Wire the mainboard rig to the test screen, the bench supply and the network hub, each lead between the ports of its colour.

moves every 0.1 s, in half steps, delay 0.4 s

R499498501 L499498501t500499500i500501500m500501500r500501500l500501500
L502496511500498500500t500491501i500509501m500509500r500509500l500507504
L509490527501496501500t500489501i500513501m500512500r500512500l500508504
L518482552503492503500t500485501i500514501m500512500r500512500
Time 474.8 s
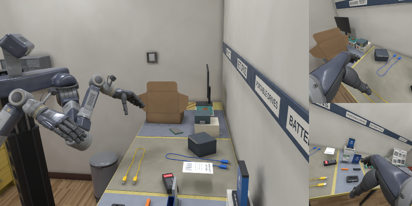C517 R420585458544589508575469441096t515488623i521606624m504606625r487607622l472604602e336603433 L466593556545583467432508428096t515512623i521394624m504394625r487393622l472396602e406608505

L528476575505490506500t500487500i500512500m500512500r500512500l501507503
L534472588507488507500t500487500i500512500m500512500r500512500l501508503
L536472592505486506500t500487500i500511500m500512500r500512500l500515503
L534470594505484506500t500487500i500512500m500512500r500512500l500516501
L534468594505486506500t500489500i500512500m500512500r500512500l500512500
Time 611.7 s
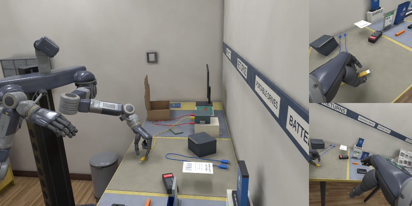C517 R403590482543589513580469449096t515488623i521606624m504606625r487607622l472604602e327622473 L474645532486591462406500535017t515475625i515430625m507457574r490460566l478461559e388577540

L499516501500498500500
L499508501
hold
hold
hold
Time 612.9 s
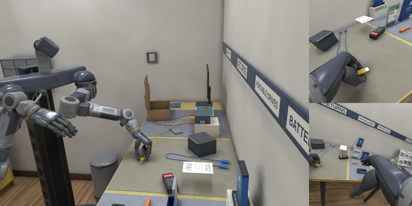C517 R402590482543589513580469449096t515488623i521606624m504606625r487607622l472604602e327622473 L473651531487591462405500530013t515474625i515436626m507457574r490460566l478461559e387581540

Lt499491499i500506500
Lt499496499i500502500
Lt500492498i501506498m500500499r500500499
Lt500488496i502510496m500500497r500500497l501500497
Lt501486496i502510496
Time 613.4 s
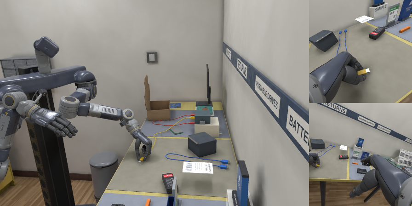C517 R403590482543589513580469449096t515488623i521606624m504606625r487607622l472604602e327622473 L474651531487591462405499530006t516470625i516442626m507457574r490460566l478461559e387581540

Lt500485496i501511496m500500497r500500497
Lm500500497r500500497l501499498
Lm500500497l501499498
Lm500500497r500500497l500500498
Li502511496m500500497r500500497l500500498
L501500501t501477492i503520492m500500497l500500498e506494500
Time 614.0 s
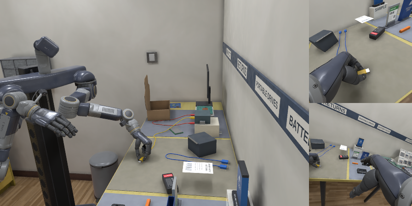C517 R403590482543589513580469449096t515488623i521606624m504606625r487607622l472604602e327622473 L474651531487591462405499530004t516469625i516444626m507457571r490460563l479461557e387581540

L501494501t503464484i506531483r500499498l500499498
L500482503t505459480i507537478m500499498
L498466504t506467486i502531483m500499498r499499498l500499498
L508452512500496500500t509476491i503524489m500500497
L526442525500488500500t510480493i503519492m500499498r500499498
L548446540499480501500l500499499e535462503
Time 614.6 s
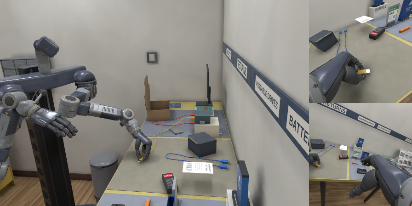C517 R403590482543589513580469449096t515488623i521606624m504606625r487607622l472604602e327622473 L474651531487592462405499530002t514467624i521444626m507457566r491460558l479460553e387579540

L567456555499472501500i503519492r500498499e549470504
L578464567500466500500t503479493e554480505
L580468570501462499500e553482508
L578468567499462499500e556484511
L576468566499464499500
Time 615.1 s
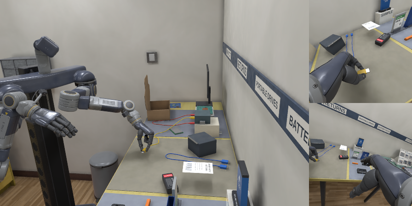C517 R402590482543589513580469449096t515488623i521606624m504606625r487607622l472604602e327622473 L481638537491591460402499519004t517468625i519443626m507455563r490458556l478458551e393570541

L574468566500464500500
L571470565500462500500e548494513
L565472565501462499500t500480493e546496515
L557476562501464499500e539502513
L550480560500464500500e535508511
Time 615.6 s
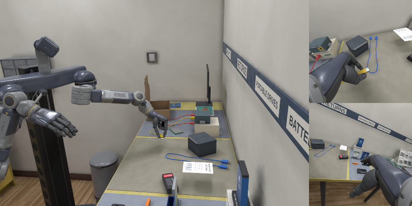C517 R403590482543589513580469449096t515488623i521606624m504606625r487607622l472604602e327622473 L502630553505591459401499488004t518468625i516443626m507455563r490457556l478458551e405567543

L543482559500462500500e531514510
L536484557500462500500e527518508
L527486556500464500500e528520510
L520490555500464500500
L515492552499462499500
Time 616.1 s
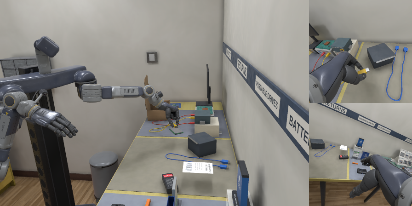C517 R403590482543589513580469449096t515488623i521606624m504606625r487607622l472604602e327622473 L520623571518591464411499454004t517468625i516443626m507455563r490457556l478458551e417566547

L506496551499462499500
L498498548500464500500
L494500546500464500500
L491502546500462500500e511526506
L491504546500462500500e515522508
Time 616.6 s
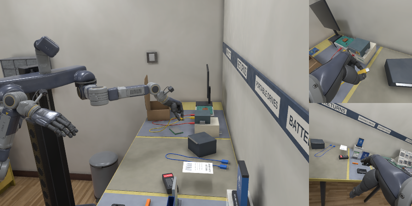C517 R403590482543589513580469449096t515488623i521606624m504606625r487607622l472604602e327622473 L528619586530591472433499426004t517468625i516443626m507455563r490457556l478458551e424572549

L492504548500464500500
L497508547500464500500
L502518544500464500500
L510524532500474500500
L518528514500488500500
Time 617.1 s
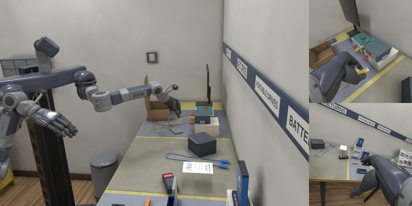C517 R403590482543589513580469449096t515488623i521606624m504606625r487607622l472604602e327622473 L527620601538591486467499406004t517468625i516443626m507455563r490457556l478458551e428580551

L515524502
L507510499
hold
hold
hold
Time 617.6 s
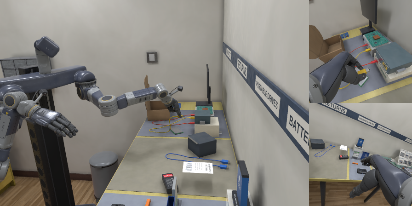C517 R403590482543589513580469449096t515488623i521606624m504606625r487607622l472604602e327622473 L530625609540592495489500401004t517468625i516443626m507455563r490457556l478458551e433586555

L499500501
hold
Lt500480494i504520492
hold
L497498500
Lt506482494i492518491
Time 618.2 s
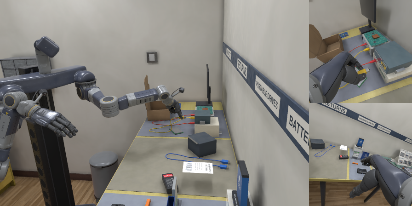C517 R403590482543589513580469449096t515488623i521606624m504606625r487607622l472604602e327622473 L531627609540592495489500401004t517468625i516443626m507455563r490457556l478458551e434587555

Lt507483494i490514494
Li493516493
Li502521492
Lt505480494i503522491
hold
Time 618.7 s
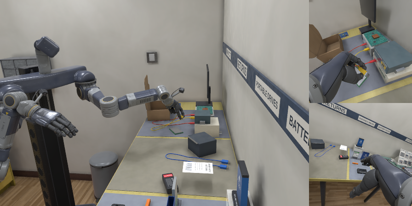C517 R403590482543589513580469449096t515488623i521606624m504606625r487607622l472604602e327622473 L531627608540592495489500401000t508463623i526446626m507455563r490457556l478458551e434588555

Lt504480493
Lt504480493i499519491
hold
Lt508483495i497516493
Lt513484496i494514494
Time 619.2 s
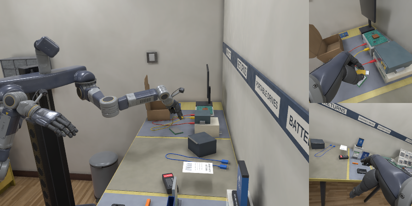C517 R403590482543589513580469449096t515488623i521606624m504606625r487607622l472604602e327622473 L531627608540592495489500401002t508466624i520444626m507455563r490457556l478458551e434588555

hold
Lt513485496i496518492
hold
hold
hold
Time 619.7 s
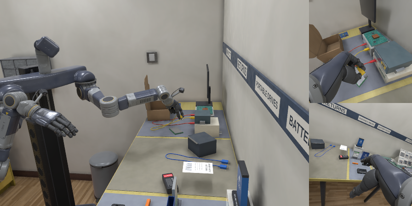C517 R403590482543589513580469449096t515488623i521606624m504606625r487607622l472604602e327622473 L531627608540592495489500401000t503461622i523446626m507455563r490457556l478458551e434587555

Lt512487497i496515494
Lt511490498i495513495
Lt511492499i496511496
Lt510491498i500512496
Lt506490497i502511496r500500501l500500501
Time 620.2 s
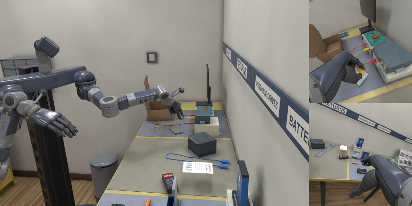C517 R403590482543589513580469449096t515488623i521606624m504606625r487607622l472604602e327622473 L531627608540592495489500401000t504462623i523446626m507455563r490457556l478458551e434587555

Lt503490498i501511497m500500501l501501501
Li501510497m500501502r500500502l501501502
Lt503490498
L499498501i501509497m500501502r500501502
L506498500497496500500t504491498m500500502l500501501e508494506
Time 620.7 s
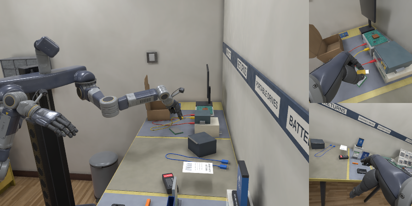C517 R403590482543589513580469449096t515488623i521606624m504606625r487607622l472604602e327622473 L531627608540592495489500401003t510468625i517443627m507455563r490457556l478458551e434587555

L513498499497490500500l500501501e516492512
L523500498499486501500m500500502r500500501
L531502496498482504500l500500501
L534502496497480503500
L533500497497480503500t503490497
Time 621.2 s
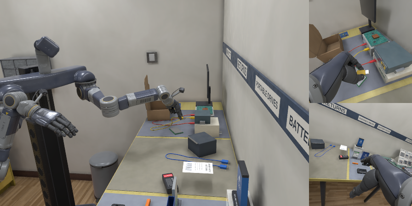C517 R403590482543589513580469449096t515488623i521606624m504606625r487607622l472604602e327622473 L532626608540591495491498400003t509468625i516443627m507456566r490458559l479459553e435586556

L526500498497484503500t503488497i502510497
L516500499497490500500i502511497m500500499r500500499l501500499
L506498500t503489498i502510497m500500498
L500496500t504491498i501509497m500500499
L497496500500500500500r500500501l500500501
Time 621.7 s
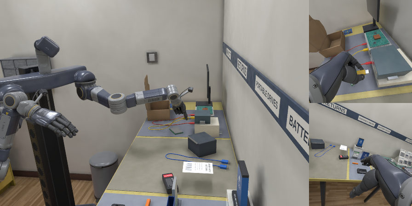C517 R403590482543589513580469449096t515488623i521606624m504606625r487607622l472604602e327622473 L541627607538593500509497400003t510468625i516443627m507456567r490458559l478460554e446586567

Lm500500501
Lm500500502
hold
L499500501
L500498503499502501500
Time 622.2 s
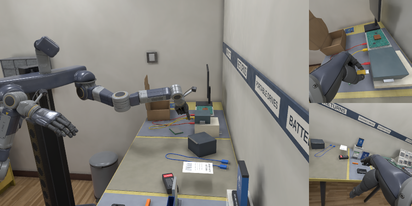C517 R403590482543589513580469449096t515488623i521606624m504606625r487607622l472604602e327622473 L542627607538592501512496401003t510468625i517443627m507456566r490458559l479460553e448585568

L503498503497504500500
L504498502497504500500
L506498500
L507498499499502501500
L507500499
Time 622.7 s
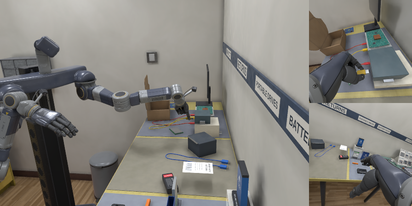C517 R403590482543589513580469449096t515488623i521606624m504606625r487607622l472604602e327622473 L543627607538593500511496401003t510468625i517443627m507456568r490458560l479460554e448585568

L507500499
L507498499
hold
Lt503489497i501510497m500500499
Lt502488497i501511497r500500499l500500499
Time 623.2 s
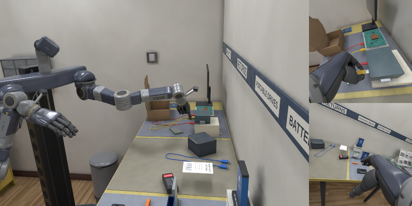C517 R403590482543589513580469449096t515488623i521606624m504606625r487607622l472604602e327622473 L545627606537593498509494401003t510468625i517443627m507456568r490458560l479460554e450584571

Lt502487497i501512496m500500497r499499498
Lt502487496i502514495l500499498
L500500500t503487497m500500497r500499498
L504500499499498499500t504489497i502511496m500499498
L507498496499496499500t504488497i502512496m500499499r500500499
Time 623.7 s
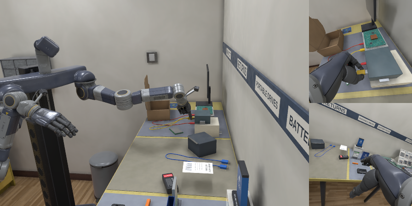C517 R403590482543589513580469449096t515488623i521606624m504606625r487607622l472604602e327622473 L546627606537593498509494401003t509467625i516443627m507456567r490458559l478460554e451584572

L507498496t504487496i502514495l500500499
Lt504489497i502513496
L501500499500500500500t504488497i502515495r500500499
Lt504486496i503517494m500500499
Lt503485496i503519494r500499499
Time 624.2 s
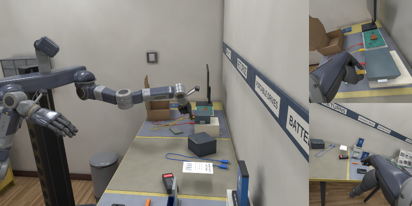C517 R403590482543589513580469450096t515488623i521606624m504606625r487607622l472604602e327622473 L547627606537593498511494401003t508466624i516442627m507455564r490457557l478459552e452584574

Lt502480494i504523491
L505500493500496500500t504471488i506533483m500500501
L509500489500494500500t506466485i507537479
Lt506468485m499500500
Lt507470486i506538478m500500499
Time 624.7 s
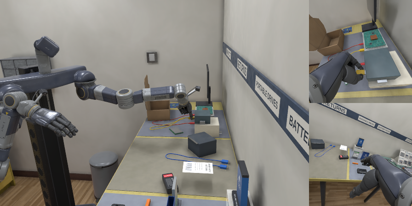C517 R403590482543589513580469450096t515488623i521606624m504606625r487607622l472604602e327622473 L547627606537593499511494401002t506465624i516443627m507455563r490457556l478459551e452584575

Li506538479
L503500492499502499500
hold
L506500492t507468485i506541475
L510502488500500500500t508466484i507543473
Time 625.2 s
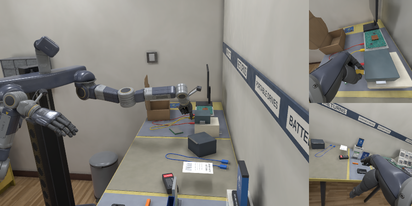C517 R403590482543589513580469450096t515488623i521606624m504606625r487607622l472604602e327622473 L548627606537593501515495401000t503462622i517443627m506455563r490457556l478459551e454583578

L512502484500496500500t508466483i507544472
L511502485
Lt509470485i507546470
hold
hold
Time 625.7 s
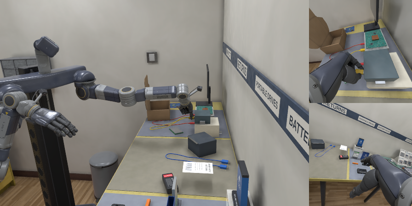C517 R402590482543589513580468450096t515488623i521606624m504606625r487607622l472604602e327622473 L549627605537593503519495402000t501459621i517441627m507455563r490457556l478459551e457582583

Lt510472487
hold
hold
L506500486499502499500t510470485i507548468
L508500485t511469484i508549466
L508500485499502499500i508550465
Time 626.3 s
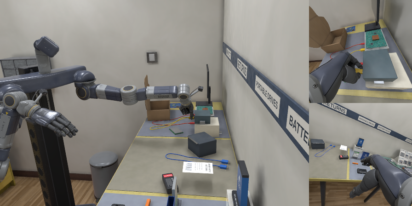C517 R403590482543589513580469450096t515488623i521606624m504606625r487607622l472604602e327622473 L549627605537593503520495402000t500458621i517441627m507455563r490457556l478459551e458582584

Lt511471485i508551465
hold
hold
hold
L502500490t508479491i506543477
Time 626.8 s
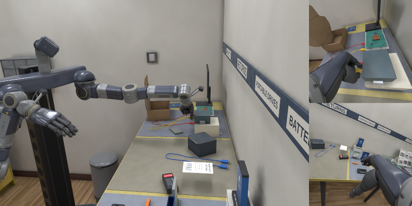C517 R403590482543589513580469450096t515488623i521606624m504606625r487607622l472604602e327622473 L549627604537593504522495403000t499456620i517439627m507455563r490457556l478459551e459581588

L495500491499508499500t503492497i502516495
L495502491499514499500t500501500i500499500
L495502491500520497500t499501500i499497500
L492502494504524496500t499502499i500498499e466516442
L492502500504526496500t500504500i500499499e467512449
L490502504504524496500t506510502i499498498m500501505r500502503l500501501
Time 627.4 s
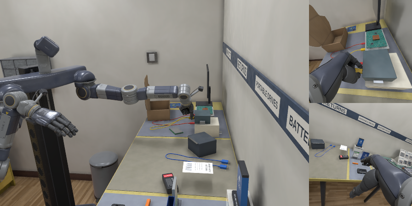C517 R403590482543589513580469449096t515488623i521606624m504606625r487607622l472604602e327622473 L549627604537593503520495402000t500458621i517439627m507455563r490457556l478459551e456582581

L488502505504520496500t511511504i499500498m500501506r500501503l501502505
L483502505504512499500t512509503m499500506r500502507l501501504
L476502506t509505502i500502499m499500506r500500504
L473502506m500500505r500501503l500500502
L476502506t503501501m500501504r500500502
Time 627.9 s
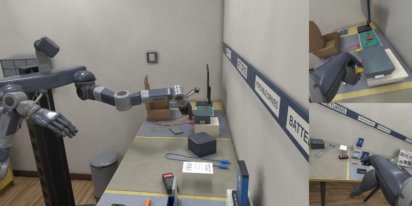C517 R403590482543589513580469449096t515488623i521606624m504606625r487607622l472604602e327622473 L548627603540592498500497400003t501462621i516433627m507455564r490457557l478459551e449585569

L480502505i500501500m500500502l500500502
L487500504r500500502
L493500504m500500501r500500502l500500502
hold
Lr500501501
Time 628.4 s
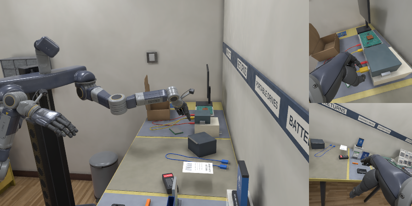C517 R403590482543589513580469449096t515488623i521606624m504606625r487607622l472604602e327622473 L543628605540591497495499400011t514471624i516434625m506456573r490459563l478460556e443588563

Lr500501501l501500501
hold
L493498507l501501501
L488498511
L488500508
hold
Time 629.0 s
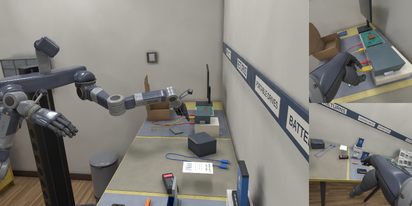C517 R403590482543589513580469449096t515488623i521606624m504606625r487607622l472604602e327622473 L541629605540591497495499400011t515471625i516434625m506457574r490460566l478460559e442588562

hold
L500498503
Lt500495500i499502501e501492501
Li499503501
Lt500495500i500504500
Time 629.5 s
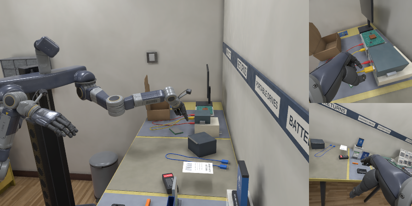C517 R403590482543589513580469449096t515488623i521606624m504606625r487607622l472604602e327622473 L539629607540591497495499400011t515471625i516434625m506457574r490460566l479461560e441588561

Lt500495500i501507500
Lt500495500i501507500
Lt500495500
Lt500495500i501507500
Lt501495500i501507500
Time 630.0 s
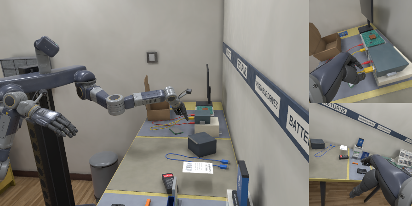C517 R403590482543589513580469449096t515488623i521606624m504606625r487607622l472604602e326622473 L539629607540591497495499400003t515466625i515438626m506457574r490460566l479461560e441587561

Lt501496498i501505498
Lt501488496i502513496m500500498r500499498l500499498
Lt502483494i503517494m500500497r500500497l501500497
Lt502482494i503519493m500500497
Lt502482494m500500497r500500497l501500497
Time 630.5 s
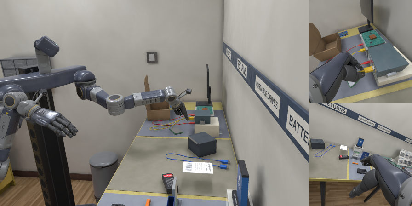C517 R403590482543589513580469449096t515488623i521606624m504606625r487607622l472604602e327622473 L539629607540591497495499400000t515462625i516444627m506457574r490460566l479461560e441587561

Lt502480493i502521492m500500497r500500497
Li503521491m500500497l500500497
Lt502480492m500500497r500500497l500500498
Lt503478491i503524489m500500497l500500498
L500498500t503477491m500500497r500499497l500499498
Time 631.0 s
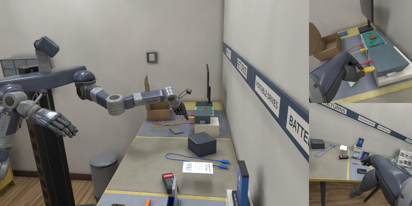C517 R403590482543589513580469449096t515488623i521606624m504606625r487607622l472604602e327622473 L539629607540591497495499400000t515460625i517445626m506457570r490460563l479461556e441587561

L503498500m500500497l500499498
L507496499
L512496495m500499498r499499498l500499499
hold
L507498496
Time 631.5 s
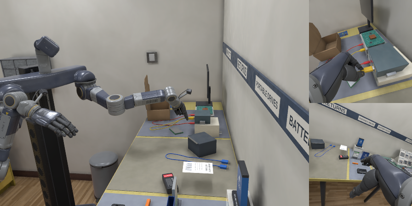C517 R403590482543589513580469449096t515488623i521606624m504606625r487607622l472604602e327622473 L540629607540592497495499400000t514459625i516445626m506457566r491460558l479460553e441587561

hold
Lm500499499r500498499l500499499
L507498496t505478491i505527489
L513496491499496499500t505477490i505528488
L518494487499492499500
L513496491t505476490
hold
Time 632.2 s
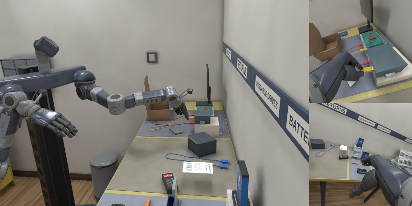C517 R403590482543589513580469450096t515488623i521606624m504606625r487607622l472604602e327622473 L540628606540592498496499400000t512458624i516444627m506455563r490458556l478459551e442587562

hold
hold
L512492492
L512488489
L506490492500506497500
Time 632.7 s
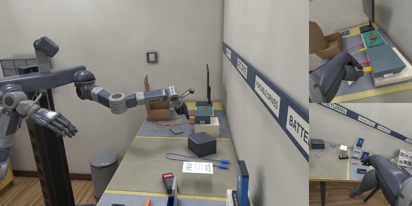C517 R402590482543589513580469450096t515488623i521606624m504606625r487607622l472604602e327622473 L542628605539592499500499400000t511458624i516443627m506455563r490457556l478458551e444587564

L500492494
L494494497499508496500
L490494501500508497500
L492492500
L493492498
hold
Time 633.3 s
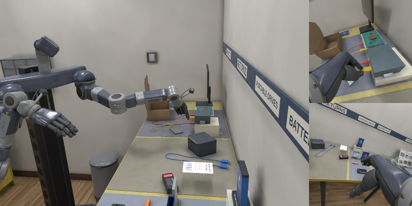C517 R403590482543589513580469450096t515488623i521606624m504606625r487607622l472604602e327622473 L541627605539592499499499400000t512457624i516442627m506455563r490457556l478458551e443587564

hold
L496496501
hold
hold
hold
L496498501
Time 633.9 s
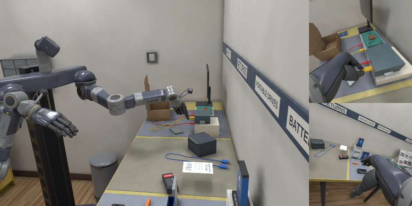C517 R403590482543589513580469449096t515488623i521606624m504606625r487607622l472604602e327622473 L541628605540592497496499400000t514458624i516443627m506455563r490457556l478458551e441587562

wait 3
Li505529487
Lt504481492i504525490m500501501r500500501l500501501
Lt502496497i501509496m500501505r500503503
Lt501512500i499489500m500501509r500503506l501503505
Lt501516500i499486499m500500507r500502506l501502508
L497496500t500518500i499485498m500501506
Lt500510500i499492499m500501504r500500502
Li500498500r500500502
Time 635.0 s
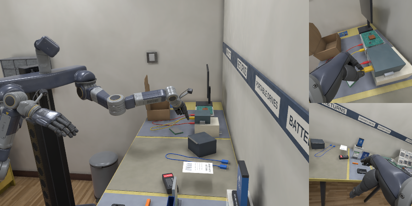C517 R403590482543589513580469450096t515488623i521606624m504606625r487607622l472604602e326622473 L541628606540591497496499400000t514460624i516444627m506456565r490459557l478459552e442588562

Lt500499500r500500502
L497494500i500502500r500500502
L496488498r500500502
L494480500
L494474503
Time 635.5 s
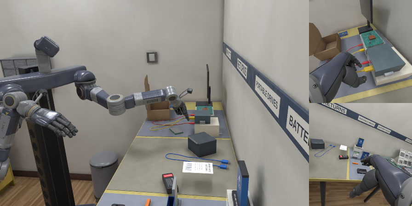C517 R403590482543589513580469449096t515488623i521606624m504606625r487607622l472604602e326622473 L541627605540591497496499400019t515477624i515429625m507457574r490460564l479461559e442587562

L486464502
L471452504
L450450502500502500500e466476469
L431456496500504500500e451476458
L418464488500504500500e440484455
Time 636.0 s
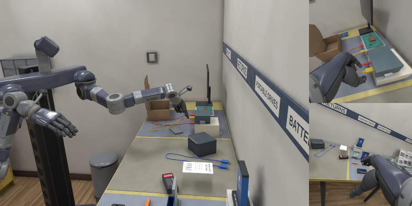C517 R403590482543589513580469449096t515488623i521606624m504606625r487607622l472604602e326622473 L539622605540591497496499400017t515475624i515431625m507457574r490460566l479461559e441585561

L416474485501504501500e434492457
L430482488501504501500
L452488492500502503500
L473494497500502503500
hold
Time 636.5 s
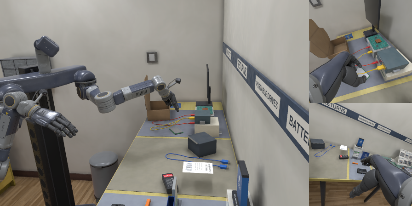C517 R403590482543589513580469449096t515488623i521606624m504606625r487607622l472604602e326622474 L523611604540591496493499400017t515475624i515431625m507457574r490460566l479461559e430580552

hold
hold
hold
B504501497
B512504488
